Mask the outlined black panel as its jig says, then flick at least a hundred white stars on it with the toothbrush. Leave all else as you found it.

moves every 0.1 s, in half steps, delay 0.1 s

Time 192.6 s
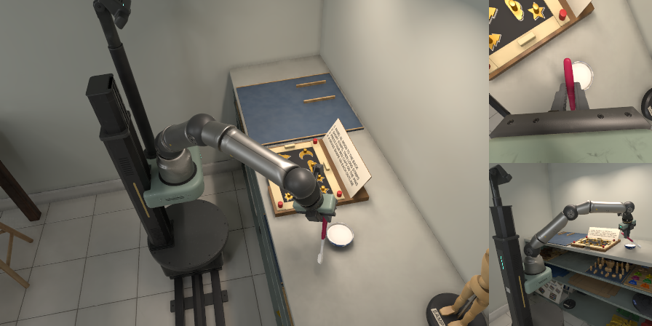C545 R545729408539590518587470462014e455678458

R522470493522526483500
R520472493522524483500
R518474492522524483500
R518472492521524484500
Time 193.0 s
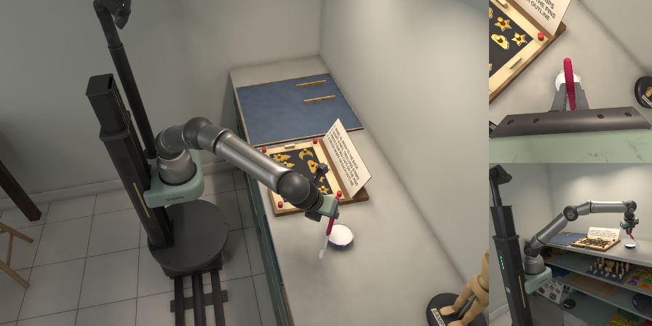C545 R551721407556579524572468438014e452679455

R516474491521526484500
R515478489523524485500
R516476487526522488500
R518480486530520494500
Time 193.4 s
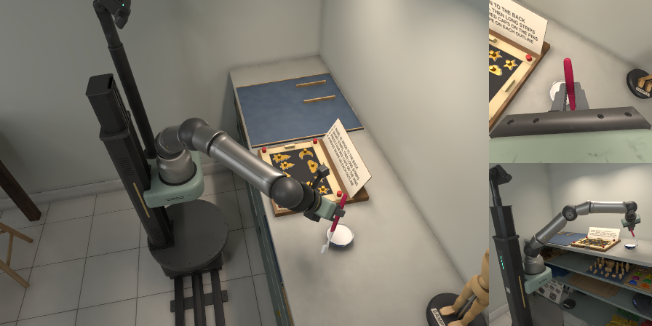C545 R554716404568568526555475421014e450679453

R518482486530520494500
R515486482530520494500
R512486481530520494500
R512490481530520494500
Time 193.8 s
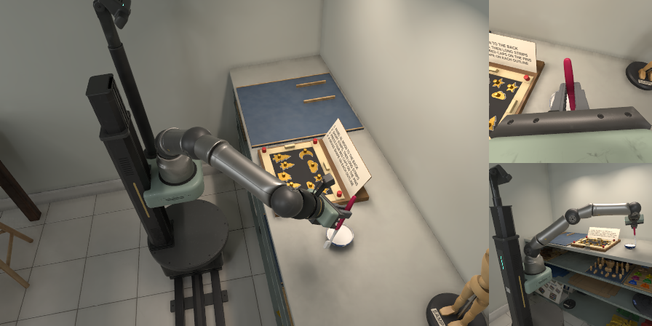C545 R557712401574560529543490410014e451684450

R510492480530520494500
R508494479530520494500
R508498479530520494500
R509498482530520494500
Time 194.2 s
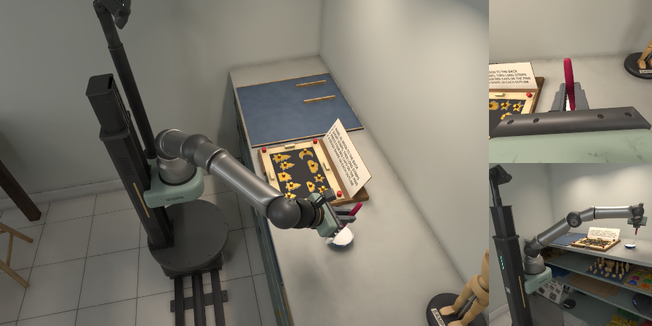C545 R560711396582548530527514405014e451689445

R511500489530520494500
R509504493530520494500
R507504492530520494500
R506506489530520494500
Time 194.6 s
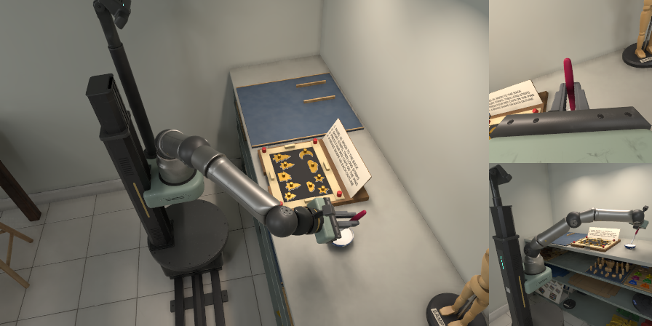C545 R562711394589538527513535407014e448688444

R504510489530520494500
R502512490530520494500
R498514489530520494500
R494516487530520494500
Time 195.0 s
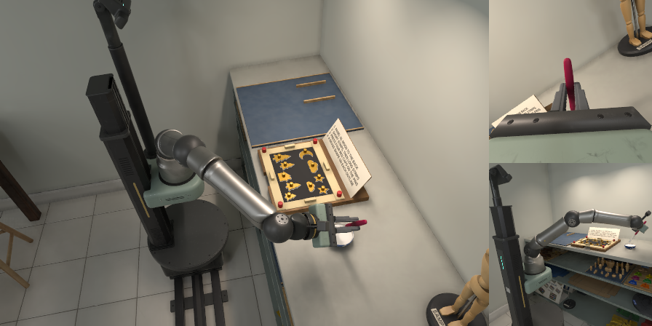C545 R562714391593529521502553416014e446686444

R492520486530520494500
R490520486532520495500
R488522487532520495500
R488522487530518494500
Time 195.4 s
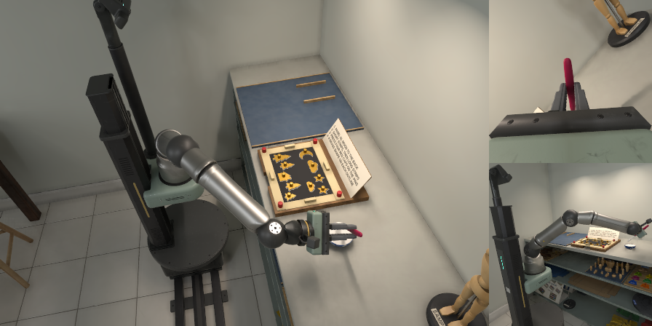C545 R560718388597521512493572431014e441685443

R486524486527518495500
R487524489525516497500
R488518493520514497500
R493512495513508499500
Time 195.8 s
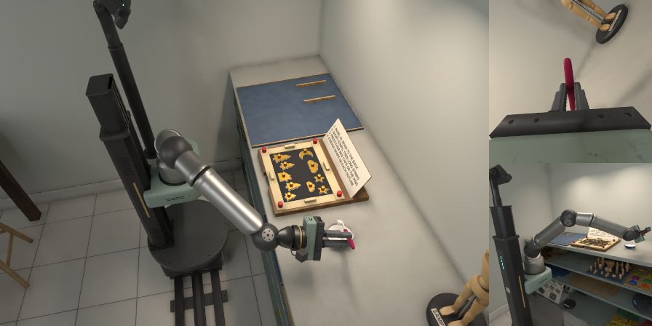C545 R557723386599516503488585449014e436684441

R497504497
R498502499
hold
R500500500
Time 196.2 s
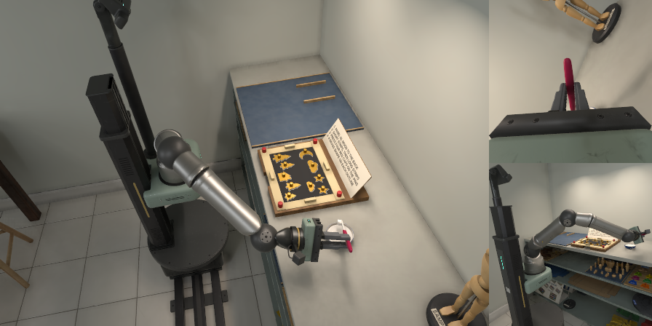C545 R557724385599516501487587453014e435684441

R500506494
R499516480
R498524476
R499528480501502498500
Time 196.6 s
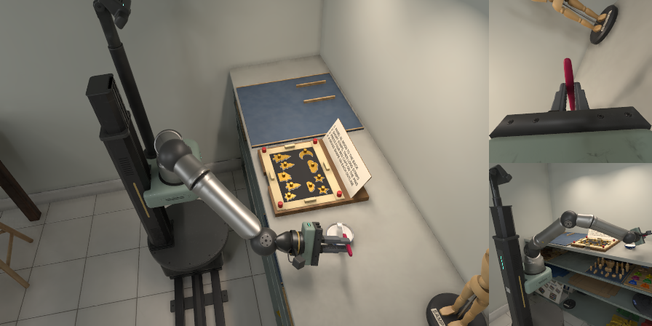C545 R556727382599516502487587453014e436687439

R500528489
R500526496
R501526498
R500526500
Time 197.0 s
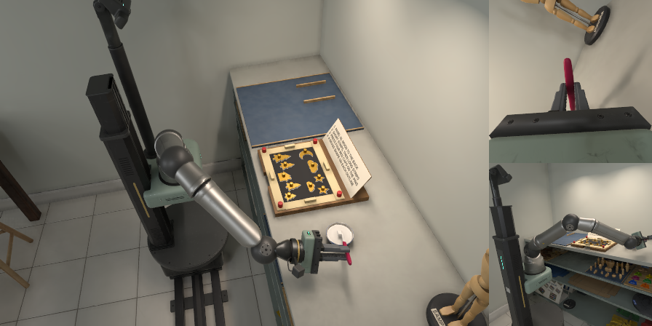C545 R556733380599515501487587453014e436691436

R500522500
hold
R500498500
R500492500
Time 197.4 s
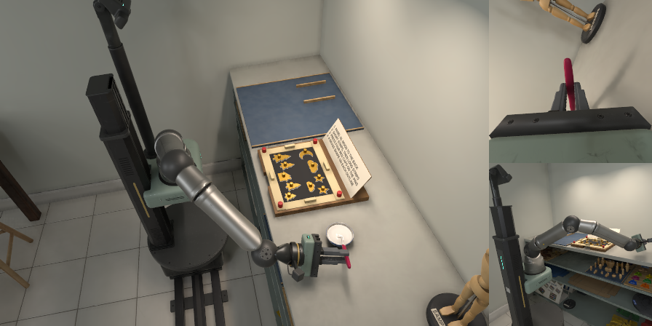C545 R556736380599515501487587453014e436692435

R500486500
R500484500
R500484500
R500484500
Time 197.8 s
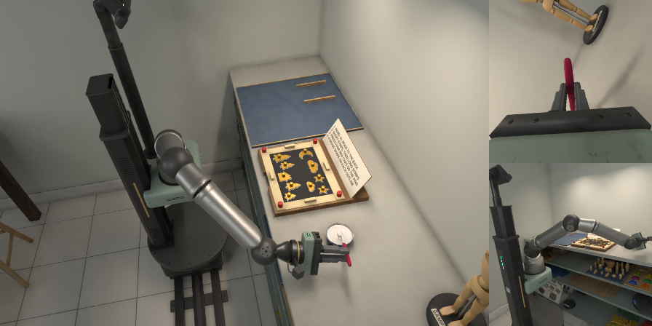C545 R556733380599515501487587453014e436691436

R500484500
R500486500
R500486500
R500488500
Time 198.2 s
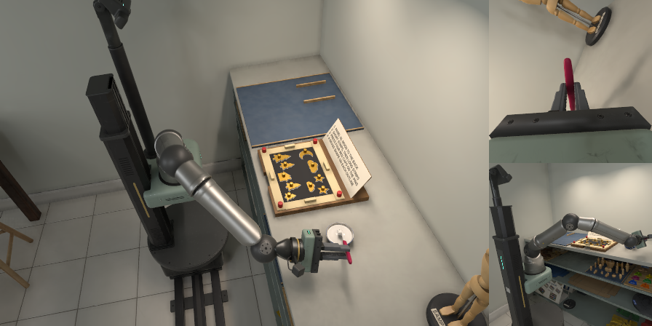C545 R556729380599515501487587453014e436689437

R500490500
R500490500
R500490500
R500492500
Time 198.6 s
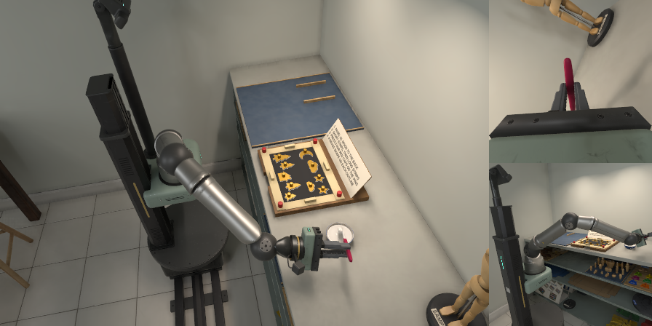C545 R556727380599515501487587453014e436688438

R503490508499498502500
R513484522499496502500
R526484544500494504500
R539494566501492509500
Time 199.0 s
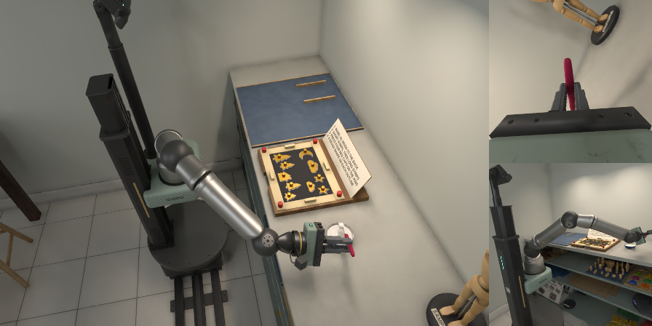C545 R558725384599516503487587453014e437687439

R548502582502490511500
R550506588502488511500
R540516581501490509500
R522532571500494504500
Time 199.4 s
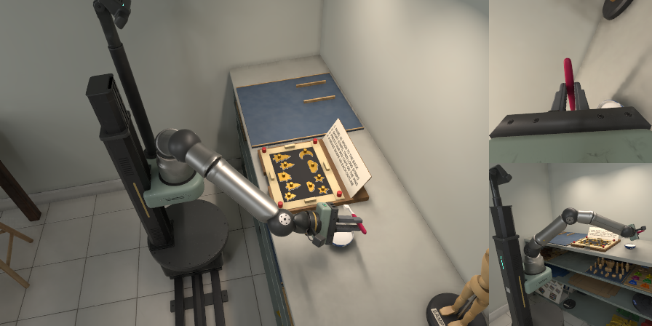C545 R569725402596524511484586452014e442682446

R507534554501498503500
R500522539
R499508525
R499504513500498500500
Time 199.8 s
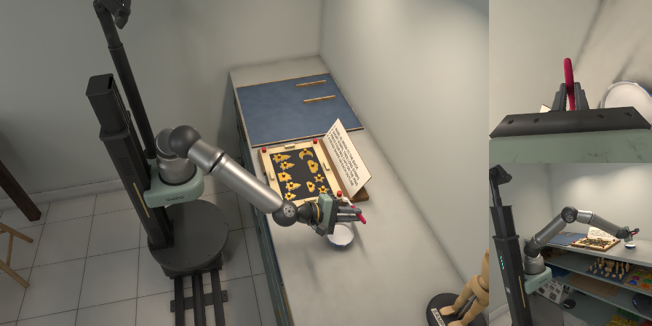C545 R570731413596526512483586452014e443680448

hold
hold
hold
hold
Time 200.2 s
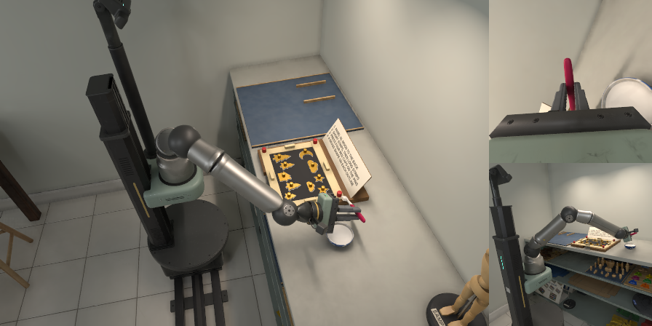C545 R570731414596526513483586452014e443680448

hold
R497498518
R496498539
R497500548
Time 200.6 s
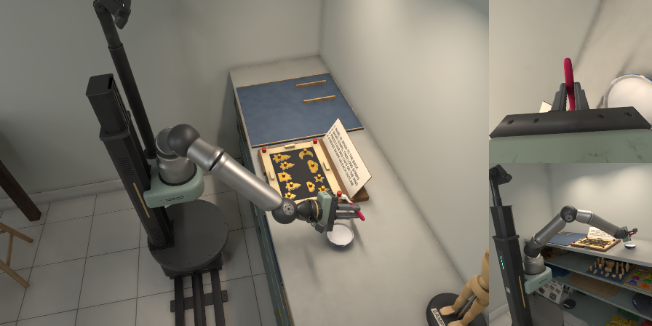C545 R570731417596526513483586452014e442679448

R497500546
R505500527
R515500506
R514502480
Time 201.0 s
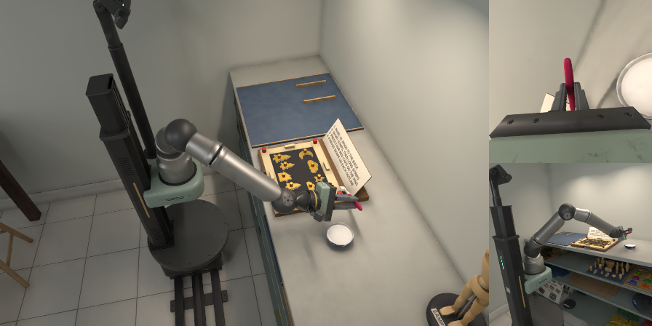C545 R572731424596526513483586452014e441676450

R507500460
R503500452
R501500453
R494500472
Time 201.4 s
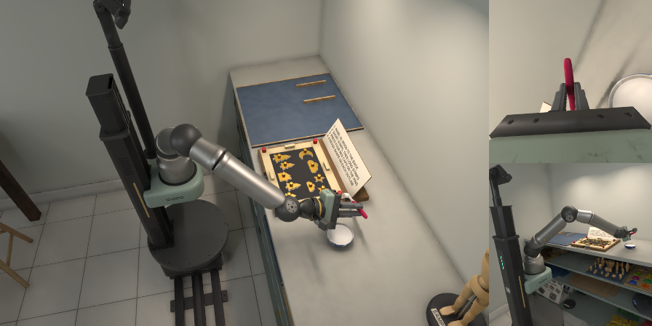C545 R573731416596526513483586452014e443679449

R486498497
R485498522
R491500540
R497502548
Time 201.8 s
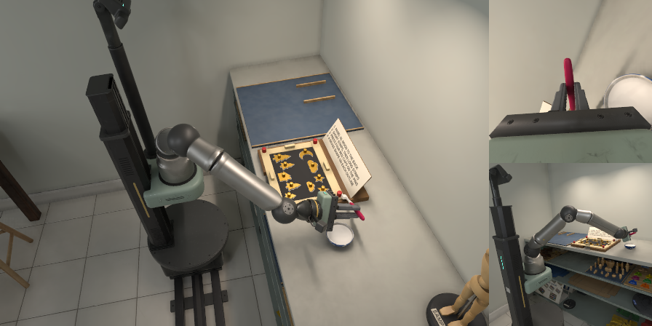C545 R570731417596526513483586452014e442679448

R497500546
R505500527
R515500506
R514502480
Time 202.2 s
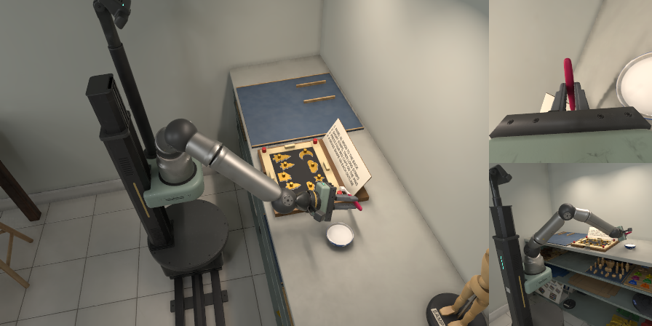C545 R571731424596526513483586452014e440676450

R507500460
R504500450
R501498453
R493500474
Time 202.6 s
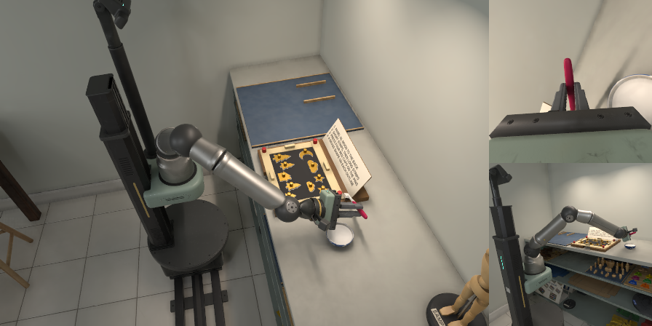C545 R572731414596526513483586452014e444680448

R485498499
R487500523
R491500540
R496500545
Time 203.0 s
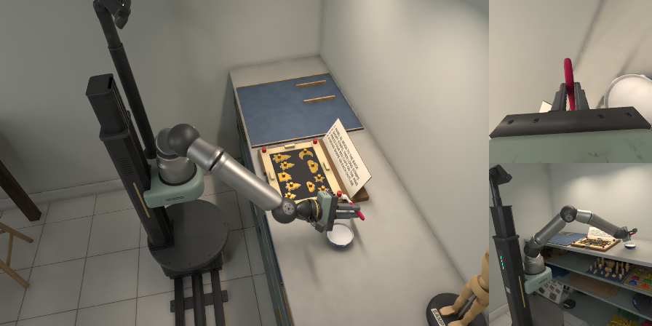C545 R570731417596526513483586452014e442679448

R497498546
R505500527
R515500506
R514502480
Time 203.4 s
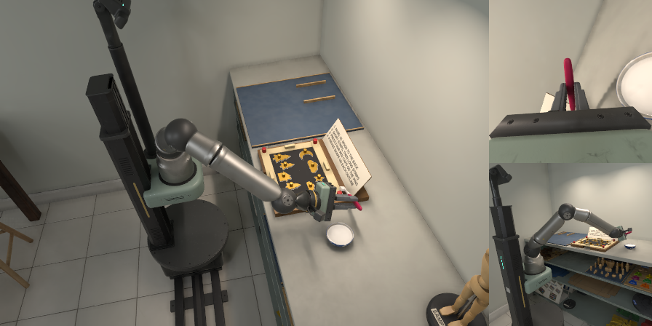C545 R571731424596526513483586452014e441676450

R509500460
R504500450
R501500453
R493500474
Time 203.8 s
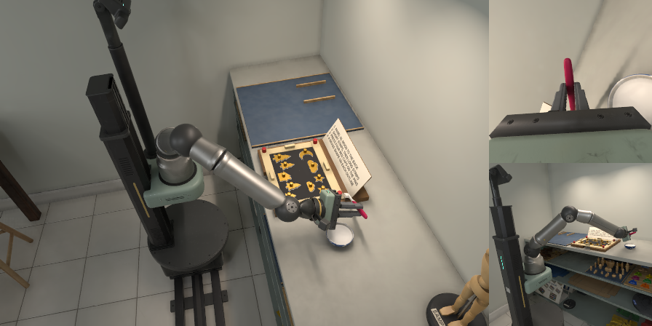C545 R573731416596526513483586452014e444679449

R485498499
R485498522
R492500538
R497502546
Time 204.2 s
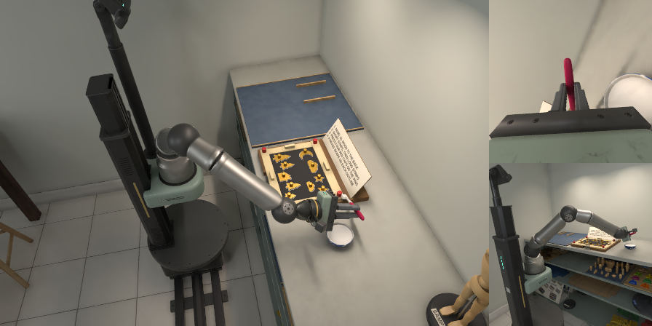C545 R570731417596525513483586452014e442679448

R497496546
R499480525
R503464499500500500500
R495466464499502497500
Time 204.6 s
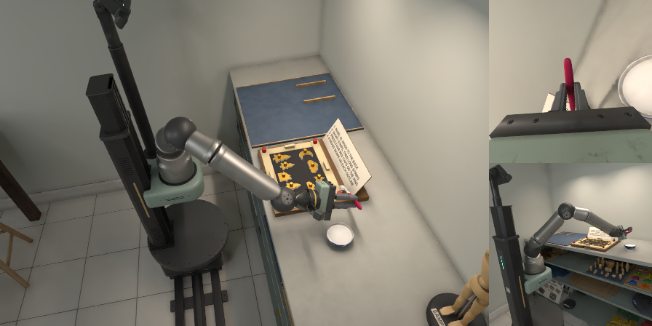C545 R570727423596525512483586452014e440674452

R484474434500504496500
R474488415500506494500
R470496410498508493500
R469500407498508493500
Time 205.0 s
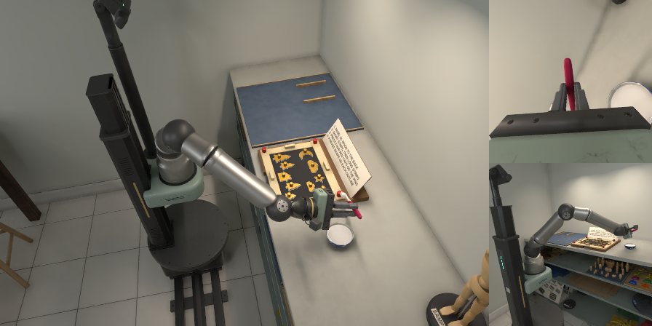C545 R566724409597522509485587452014e439676450

R470500410500508494500
R471500412500508494500
R473500419498506493500
R478500434498504493500
